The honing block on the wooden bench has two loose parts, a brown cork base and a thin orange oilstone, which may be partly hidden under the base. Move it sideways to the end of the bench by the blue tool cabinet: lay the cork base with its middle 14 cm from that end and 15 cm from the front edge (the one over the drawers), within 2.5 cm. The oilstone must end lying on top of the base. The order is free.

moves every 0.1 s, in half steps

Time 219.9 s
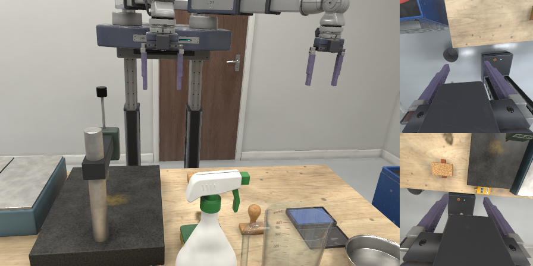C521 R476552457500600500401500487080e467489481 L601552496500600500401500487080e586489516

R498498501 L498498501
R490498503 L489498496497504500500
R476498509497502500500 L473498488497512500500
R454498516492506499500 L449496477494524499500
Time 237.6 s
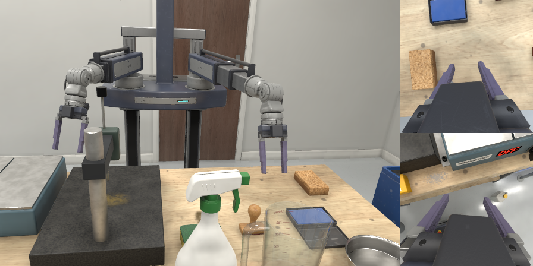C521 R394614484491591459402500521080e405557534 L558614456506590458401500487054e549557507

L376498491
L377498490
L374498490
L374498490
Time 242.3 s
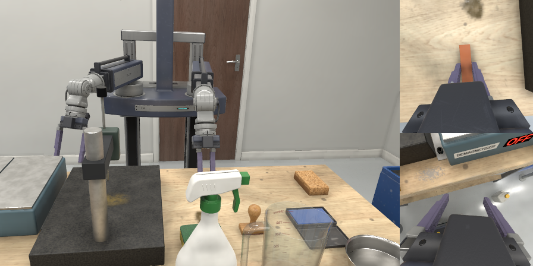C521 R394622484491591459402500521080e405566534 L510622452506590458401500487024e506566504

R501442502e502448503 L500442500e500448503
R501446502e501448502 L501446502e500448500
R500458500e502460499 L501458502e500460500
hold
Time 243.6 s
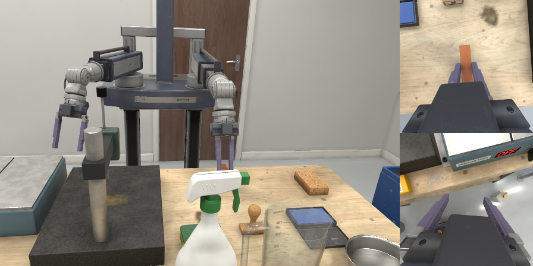C521 R394613484492591459402500521080e405556534 L526613454505590458401500487017e518556505

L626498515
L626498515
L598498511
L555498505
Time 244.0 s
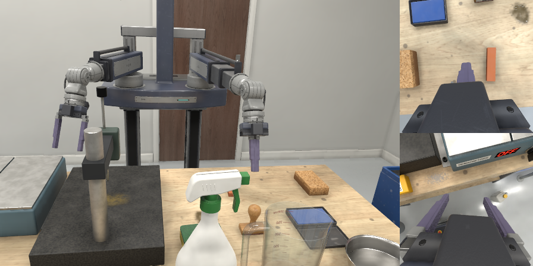C521 R394613484491591459402500521080e405556534 L548613456505590457401500487000e537556507

hold
L500498500
L497498500500500500540
L469498496500504500540
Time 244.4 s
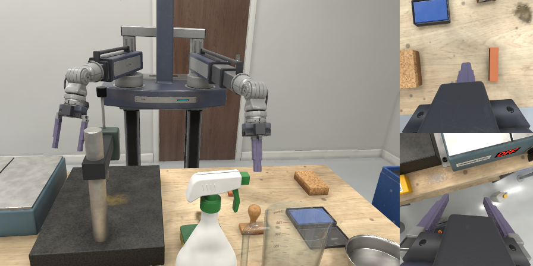C521 R394613484491591459402500521080e405556534 L548613456505590457401500487000e538556507

L431498493500510500540
L401498491500514500540
L399498491500514500540
L425498493500510500534
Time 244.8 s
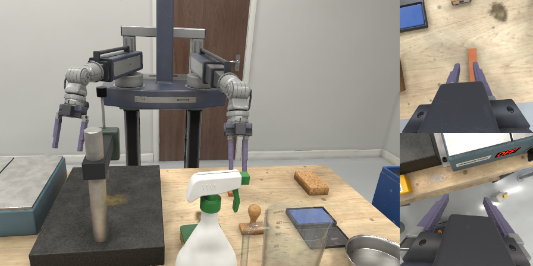C521 R394613484491591459402500521080e405556534 L531613454502590457400500495034e527556506

hold
hold
hold
hold
R500502500 L500502500
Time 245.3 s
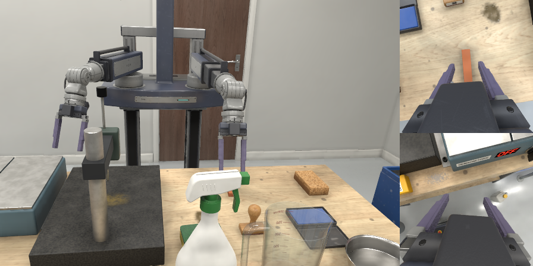C521 R394613484491591459402500521080e405556534 L529613454502590457400500496054e524556506

R500512500e500514500 L498514501e500514500
R500530500e500532500 L498530501e500532500
R500546500e499544498 L500546500e500544497
R500554500e499550498 L500552500e502550496
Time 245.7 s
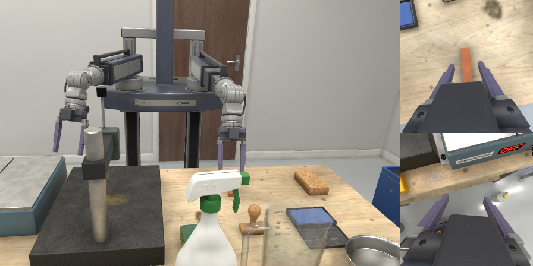C521 R394618484491591459402500521080e405561534 L528618454501590457400500496054e524561505

R501550502e501550502 L500550500e503550500
R501534502e500538503 L501536502e501538502
hold
R500500500
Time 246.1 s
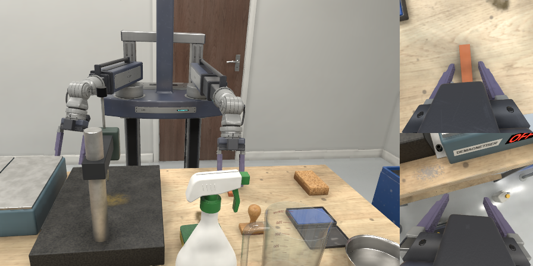C521 R394625484491591459402500521080e405568534 L528625454501590457400500496054e524568505

hold
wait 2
L500498500500500500460
L500498500500500500460
L500498500500500500460
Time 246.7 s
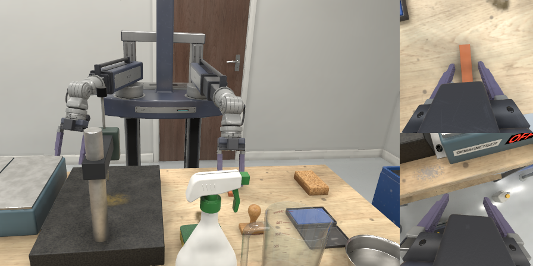C521 R394625484491591459402500521080e405568534 L528625454501590457400500496049e524568505

L500498500500500500460
L500498500500500500460
hold
hold
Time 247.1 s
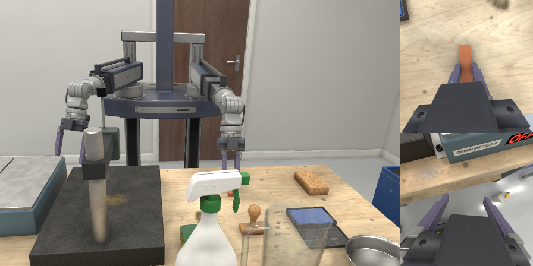C521 R394625484491591459402500521080e405568534 L528625454501590457400500496024e524568505

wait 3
R500496500 L500496500
R500486500e500488500 L500486500e500488500
R500468500e500470500 L500468500e501470502
R501452502e500456503 L501452502e501456504
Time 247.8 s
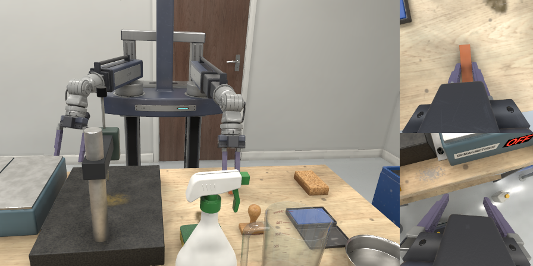C521 R394622484491591459402500521080e405566534 L528622454501590457400500496024e524566505

R501444502e501450504 L501442502e501450504
R501446502e500448500 L501446502e501448502
R500458500e500460500 L500458500e500460500
L500478500
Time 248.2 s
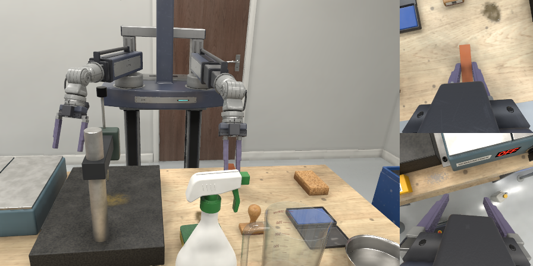C521 R394613484491591459402500521080e405556534 L529613454501590457400500496024e524556505

hold
hold
hold
hold
L521496504
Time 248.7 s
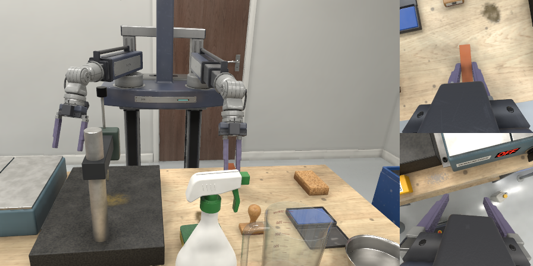C521 R394613484491591459402500521080e405556534 L529613454501590457400500496024e524556505

L545496505500498500500
L579498509500496500500
L598498511500496500500
L612498513500494500500
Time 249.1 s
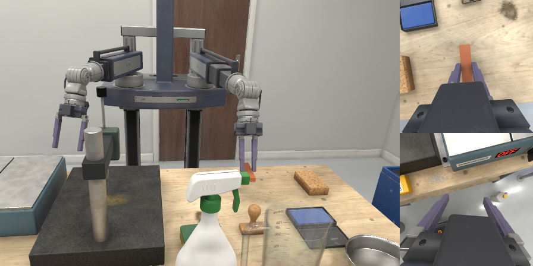C521 R394613484492591459402500521080e405556534 L544613456502590457400500494024e534556506

L612498513500494500500
L611498511500494500500
L612498513
L612498513500494500500
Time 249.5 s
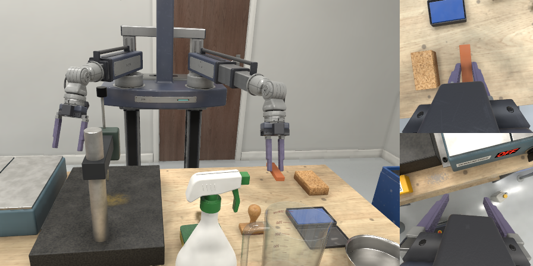C521 R394613484492591459402500521080e405556534 L565613458503590457400499491024e551556508

L612498513
L612498513502494499500
L608498511502494499500
L591498509
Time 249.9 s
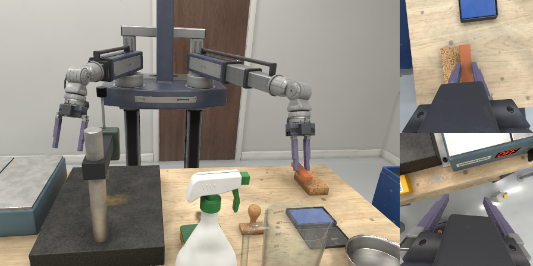C521 R394613484491591459402500521080e405556534 L586613460505590458401499487024e569556508

R498498501 L569496507500496500500
L538496506
hold
L501498502
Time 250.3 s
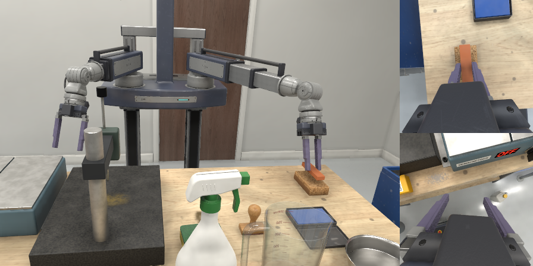C521 R394613484491591459402500521080e405556534 L593612461505590458401499486024e577556509

hold
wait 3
L497498500
hold
hold
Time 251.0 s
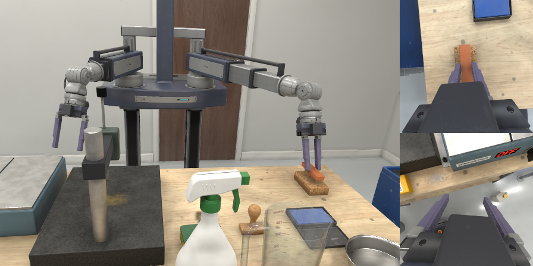C521 R394613484491591459402500521080e405556534 L593613461505590458401499486024e576556509

hold
R500500500
R500508500e500510500 L498508501e498510501
R500520500e500522500 L498520501e498522501
R500530500e500532500 L500530500e498532501
R500524500e500526500 L500524500e500526500
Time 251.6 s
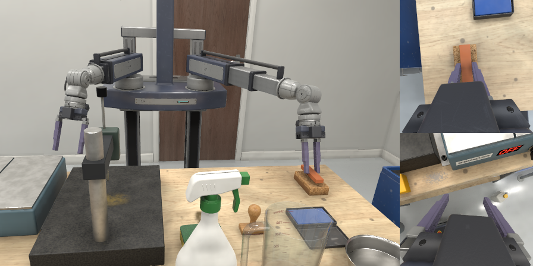C521 R394616484491591459402500521080e405559534 L593616461505590458401499486024e576559509

hold
hold
hold
hold
L500498500500500500540
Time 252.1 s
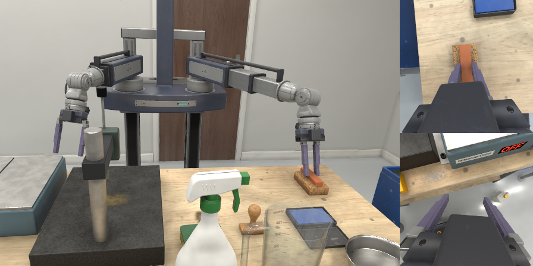C521 R394618484491591459402500521080e405561534 L593617461505590458401499486024e576561509

L500498500500500500540
L500498500500500500540
L500498500500500500540
L500498500500500500540
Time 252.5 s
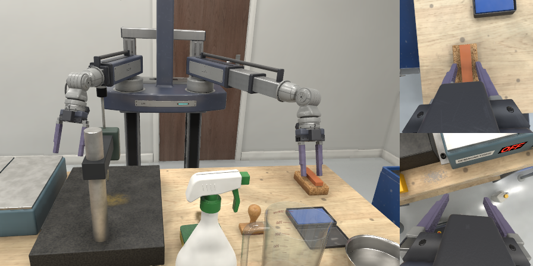C521 R394618484491591459402500521080e405561534 L593617461505590458401499486046e576561509

L498498501500500500534
hold
hold
L500498500
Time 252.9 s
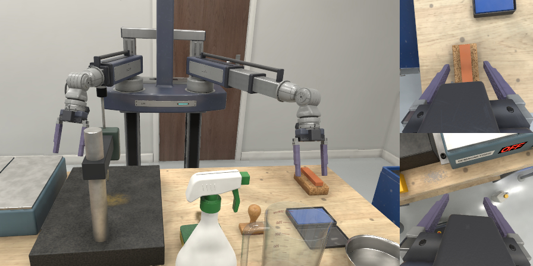C521 R394618484491591459402500521080e405561534 L593617461505590458401499486080e576561509

hold
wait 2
R498496501 L500496500
R498484501e500486500 L500484500e500486500
R500468500e500470500 L500468500e500470500
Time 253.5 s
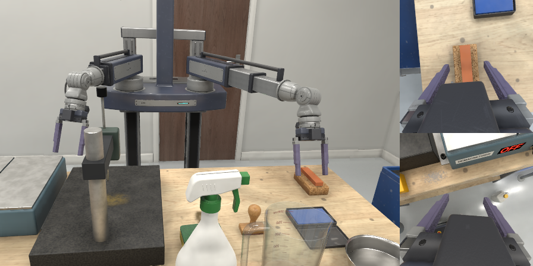C521 R394616484491591459402500521080e405560534 L593616461505590458401499486080e576560509

R500450500e501456504 L498450501e498456504
R500438500e502450509 L498438501e496450508
R498434501e502448509 L500434500e497448510
R500436500e502450506 L501434502e498450507
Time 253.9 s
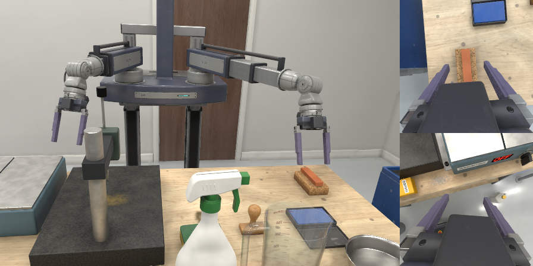C521 R394606484491590457402500521080e405551535 L593606461506590456401499486080e576551509

R500438500e501450502 L500436500e498450504
R500438500e500450500 L500438500e498450501
R500442503e500450500 L500442500e500450497
R500454503e498452494 L500454500e501452492
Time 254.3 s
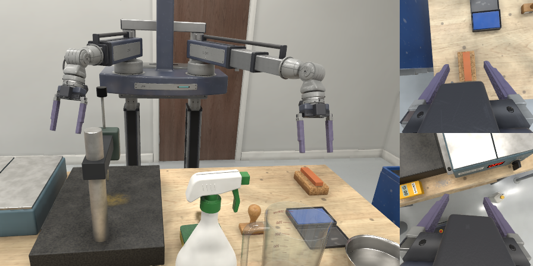C521 R394596484491590458402500521080e405541535 L593596461506590457401499486080e576541509

R500472500e499470493 L498472501e501470494
L500488500
hold
hold
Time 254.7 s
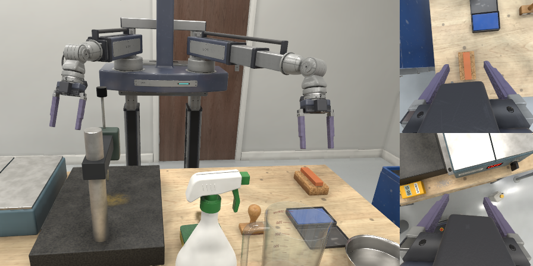C521 R394594484491591459402500521080e405537534 L593594461505590458401499486080e576537509

hold
hold
hold
hold
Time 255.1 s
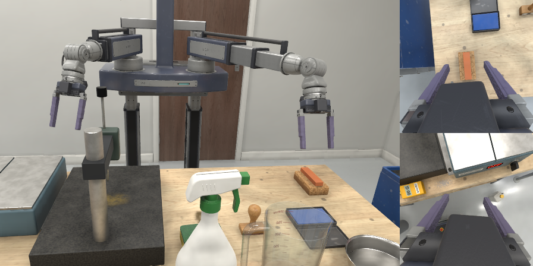C521 R394594484491591459402500521080e405537534 L593594461505590458401499486080e576537509

hold
hold
hold
hold
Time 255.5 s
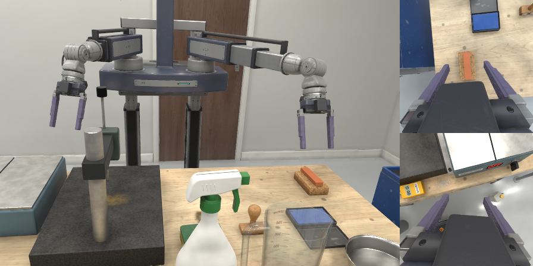C521 R394594484491591459402500521080e405537534 L593594461505590458401499486080e576537509

done
